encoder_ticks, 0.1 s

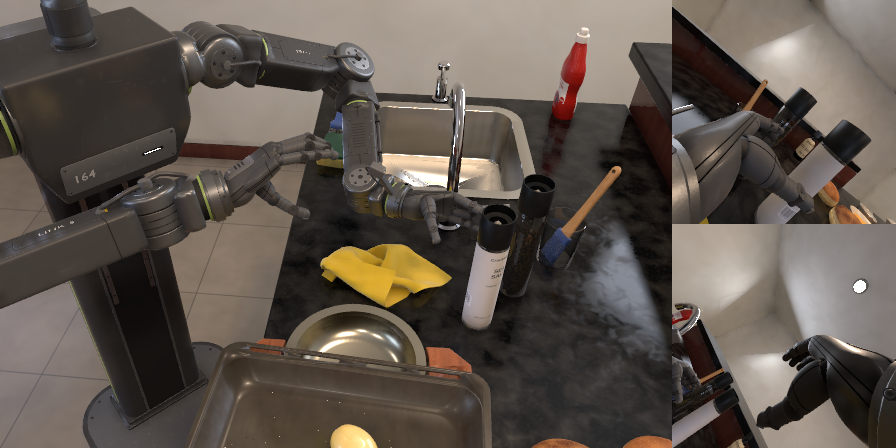R joints 87 32 -86 114 -20 -11 86, 475 131 324, 47 75 -47, -11 58 81, 73, tips 13 -3 104, 18 82 105, 3 82 105, -11 83 102, -24 83 88. L joints 3 71 -32 118 139 61 11, 532 388 144, 96 -27 -5, -28 -96 -10, 81, tips 12 9 104, 18 -88 104, 3 -88 105, -10 -89 102, -23 -85 87. Torso joints 805. Camera 986 -248 795, -59 48 -65, 63 77 0
3035,2408,1066,3351,1819,1921,3031,73,13,-3,104,18,82,105,3,82,105,-11,83,102,-24,83,88,2078,2859,1682,3393,3626,2737,2177,81,12,9,104,18,-88,104,3,-88,105,-10,-89,102,-23,-85,87,805

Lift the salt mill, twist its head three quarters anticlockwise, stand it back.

3027,2406,1067,3356,1832,1896,3038,73,13,-4,104,17,83,105,3,83,105,-11,83,102,-24,83,89,2079,2859,1680,3396,3627,2732,2172,81,13,10,103,18,-88,104,3,-88,105,-10,-89,102,-23,-86,86,805
